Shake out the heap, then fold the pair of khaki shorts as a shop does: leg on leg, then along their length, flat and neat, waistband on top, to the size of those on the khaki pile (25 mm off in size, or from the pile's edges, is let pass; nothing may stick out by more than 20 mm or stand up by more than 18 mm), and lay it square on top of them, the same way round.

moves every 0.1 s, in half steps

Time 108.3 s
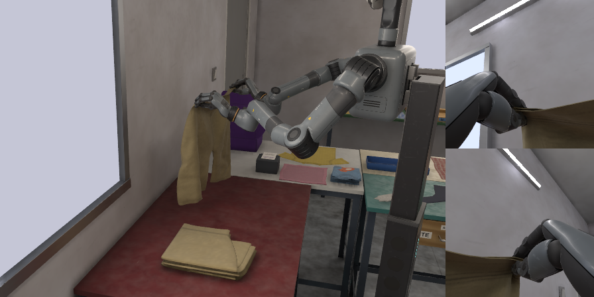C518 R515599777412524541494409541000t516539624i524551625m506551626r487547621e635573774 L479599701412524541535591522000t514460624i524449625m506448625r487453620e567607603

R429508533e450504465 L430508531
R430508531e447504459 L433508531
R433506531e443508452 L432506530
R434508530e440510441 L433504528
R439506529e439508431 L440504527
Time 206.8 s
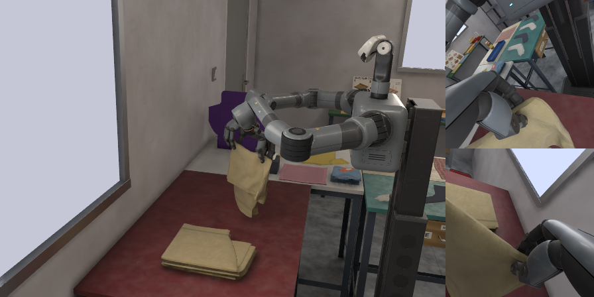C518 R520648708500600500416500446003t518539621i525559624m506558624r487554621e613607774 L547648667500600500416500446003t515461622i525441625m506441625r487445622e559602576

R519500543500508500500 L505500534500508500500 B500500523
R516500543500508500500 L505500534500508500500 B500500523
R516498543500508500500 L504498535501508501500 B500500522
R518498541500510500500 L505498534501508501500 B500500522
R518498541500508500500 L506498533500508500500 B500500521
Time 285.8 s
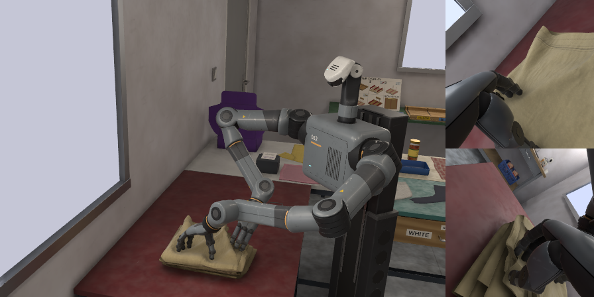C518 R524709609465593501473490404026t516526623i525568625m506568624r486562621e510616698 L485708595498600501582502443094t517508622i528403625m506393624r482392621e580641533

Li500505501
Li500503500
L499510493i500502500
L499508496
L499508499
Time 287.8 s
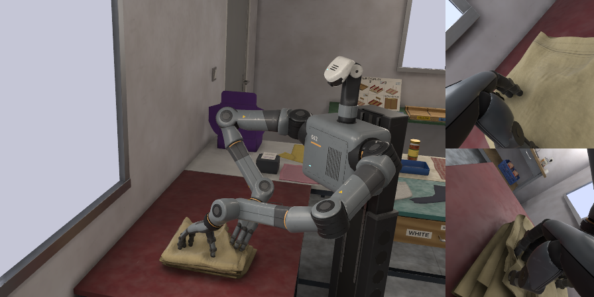C518 R524709609465594501473490404026t516526623i525568625m506568624r486562621e510616698 L486708599498600501583502444094t517509622i528405626m506393624r482392621e579642534

L503510509t502499501i500499500
L503510509i500498499
L504508507i500497499m500499501
L503508506i500496499
hold
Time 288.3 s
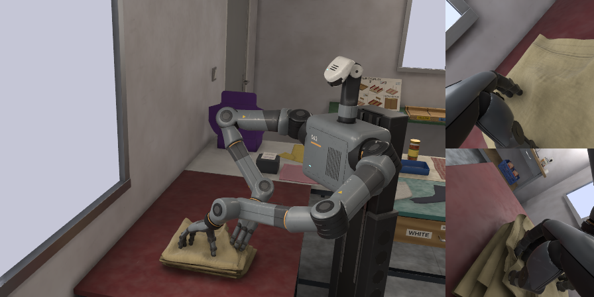C518 R524709609465594501473490404026t516526623i525568625m506568624r486562621e510616698 L486708601498600501583502444096t517510622i528402626m506392625r482392621e579643534

hold
Lt503499500m500501500
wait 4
Lm500501500
hold
hold
Lm500501500
Lt501498501
hold
Lt501498500m500501500
hold
hold
Lt502498501
Li500501500
hold
hold
hold
Lt501498500
Li500501500
Li500502501
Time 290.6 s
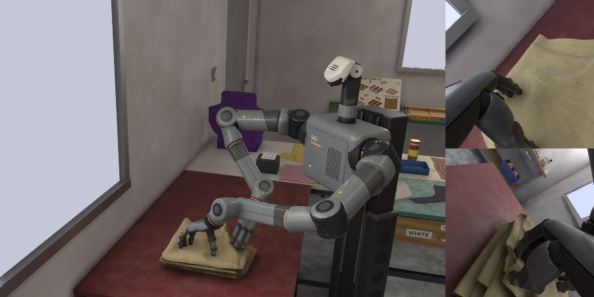C518 R524709609465594501473490404026t516526623i525568625m506568624r486562621e510616698 L486708601498600501582502444096t517509622i528402625m506393624r482392621e579643534

Lt501498501
Lm500501501
hold
Li500501500
Li500500499
Lt501498500i500499499
hold
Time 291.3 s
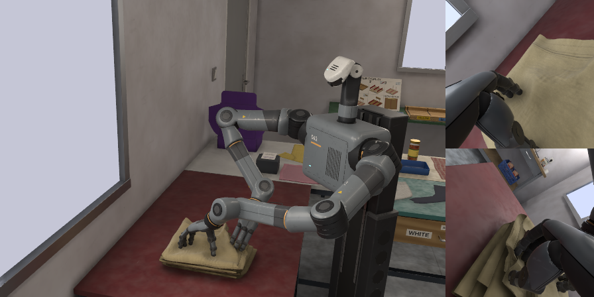C518 R524709609465594501473490404026t516526623i525568625m506568624r486562621e510616698 L486708601498600501583502444096t517510622i528402625m506393625r482392621e579643534

Li500502501m500501500
Lt501499500i500503501
hold
Li500501500
Li500501500
hold
Li500502501
Li500503501
hold
Li500502500
Li500501500
hold
Re505520514
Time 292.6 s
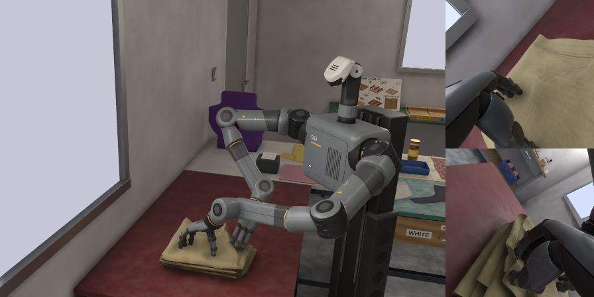C518 R524709609465594501473490404026t516526623i525568625m506568624r486562621e510616698 L486708601498600501583503444095t517510622i528402625m506393625r482392621e579643534

Re514544534
Re519554543
Re525560543
R496508504e528558540
Re529554539
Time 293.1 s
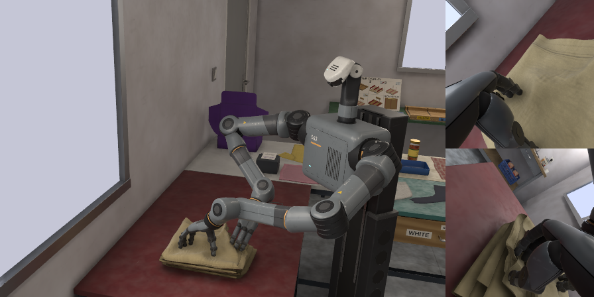C518 R524709609465594501473491404026t516526623i525568625m506568624r486562621e515629708 L486708601498600501583502444096t517510622i528402625m506393625r482392621e579643534

R497508506e532554536 Li500502501
Re536558532 Lm500500499
Re539558532
R496508504e541556528 Li500502500
R496508504503502500500e542556523 Li500501500
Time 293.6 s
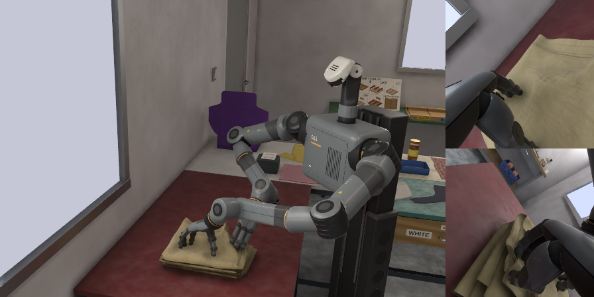C518 R524709609465594500473490404025t516527623i525568625m506568624r486562621e524643717 L486708601498600501582503444095t517510622i528403626m506393624r482392621e579643534

Re545556521 Li500500499m500501501
R497508506e551556521 Li500499500
R496510507501500501500e555556519
R496504507e544542514 L500502500
R496492507e518516507 L500494500501500499500
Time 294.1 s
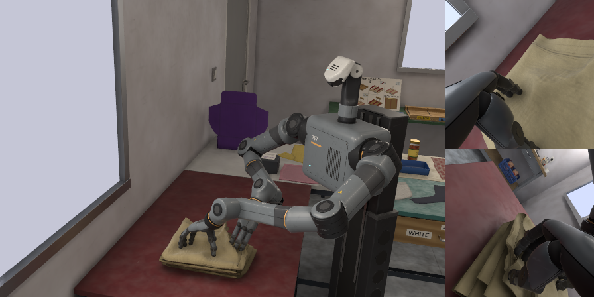C518 R524709609465594501472491404025t517527623i526569625m506568624r486562621e537657721 L486708601498600501582502444096t517509622i528401626m506393624r482392621e579643534

R497482506 L500486500
R499476504 L500480500i500499499
R500474503 L501476501t500501500i501495498
R500472503503500500500 L503476500500500497500t499503500i501493498m500499500
R498474516497500500500t500498500i500502500m500502500r499508500 L500482503t499504500
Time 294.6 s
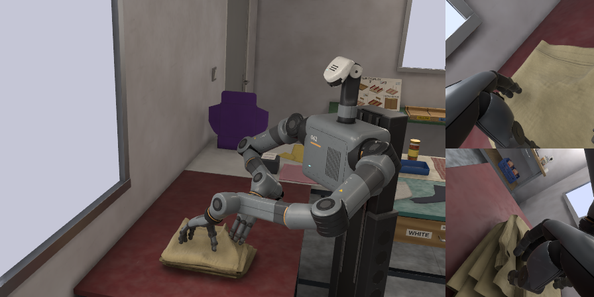C518 R523703610465594502472492404026t517526623i525568625m506568624r486562621e536655722 L487702601499600501583502444096t518510622i529397624m506393625r482392621e579640533

R494480537489498497500 L498490507500500500500i500497499
R494486542486498497500i500502500 L500496511
R498494524
R500500506
hold
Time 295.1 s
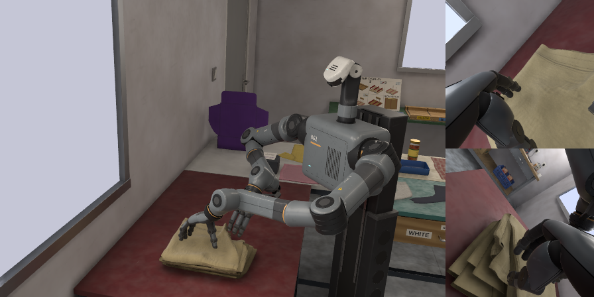C518 R522699617466594495473485405030t517524623i526570625m506570624r485570621e540647732 L486701603499600501583502444096t517513622i529394623m506393625r482392621e578640534

hold
hold
hold
hold
hold
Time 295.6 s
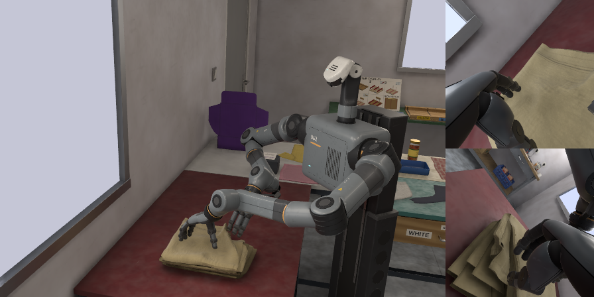C518 R522700617466594495473485405030t517524623i526570625m506570624r485570621e540647732 L486701602499600501583502444096t517513622i529394623m506393625r482392621e578640533

L500500500
hold
hold
hold
hold
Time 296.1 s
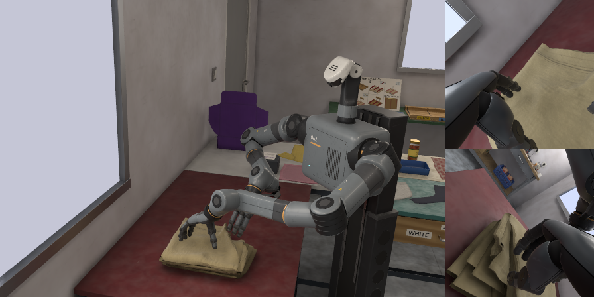C518 R522700617466594495473485405030t517524623i526570625m506570624r485570621e540647732 L486701602499600501583502444096t517513622i529394623m506393625r482392621e578640534

hold
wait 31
R497490523490498498500 L500498503
R494482545483498497500 L500494508
R493480556480496497500e536410557 L500492514
R492480555480496497500e537408550 L500492514
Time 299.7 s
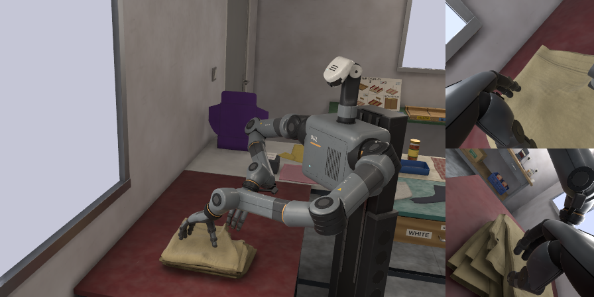C518 R521696624468594485474476407030t517524623i526570625m506570624r485570621e546635741 L486700604499600502583502444096t517513622i529394623m506393625r482392621e577640534

R492480552480496497500e547420543 L498494510
R493482548480496497500e557444536 L497496508500500503500
R491494545480492497500e579496535 L500498517
R481508549479492498500 L502498528500500500500
R471516556479496498500 L504498533
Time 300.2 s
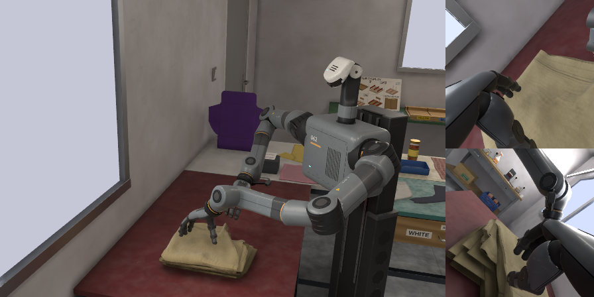C518 R518693636472590465478459411030t517524623i526570625m506570624r485570621e566629751 L486699608498600502583502444096t517513622i529394623m506393625r482392621e576641536

R466516560479498498500 L504500533
R469516555477496500500e606588481 L504502533
R474516550477496500500e581576472 L504500530
R475514549476496498500 L504500530
R474512550476494498500 L502500531
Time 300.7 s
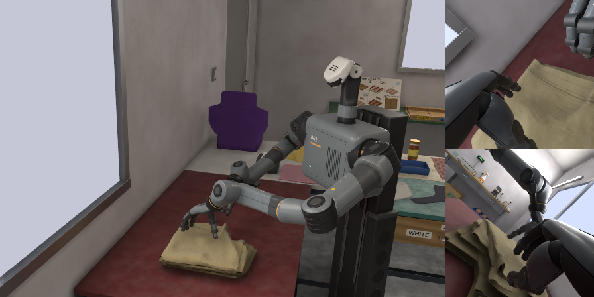C518 R511697651475580446480441422030t517524623i526570625m506570624r485570621e592651747 L487699617498600501583502444096t517513622i529394623m506393625r482392621e573642540

R472512549476494498500 L501500533
R472514546477496500500 L504502533
R473520532480496500500 L504504530
R474526517483496500500 L505508528
R474530508484496501500 L504512527
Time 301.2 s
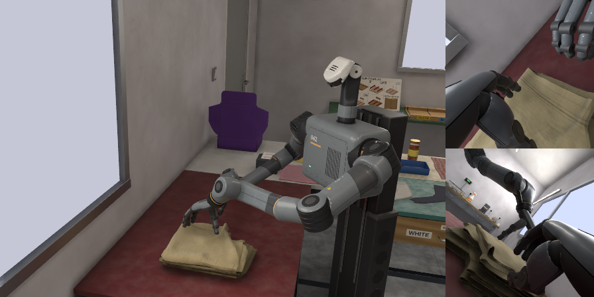C518 R504702660478567429484426435030t517524623i526570625m506570624r485570621e591660741 L488700626498600501583502444096t517513622i529394623m506393625r482392621e571644545

R474530508484498501500 L505512528
R474530508486498500500 L505512528
R476528507487496501500 L505510526
R484520504493498501500 L504506516
R494506500497500500500
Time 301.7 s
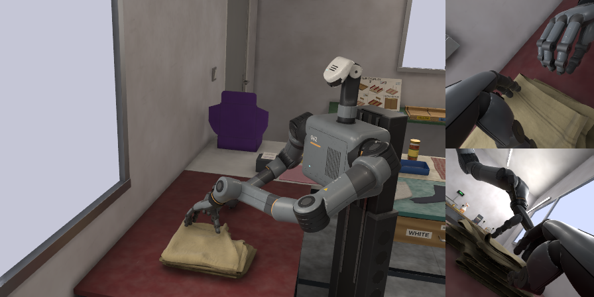C518 R497709662480557421486418444030t517524623i526570625m506570624r485570621e584668734 L489703633498600501583502444096t517513622i529394623m506393625r482392621e570647550

hold
hold
R501500501 L500500500
hold
hold
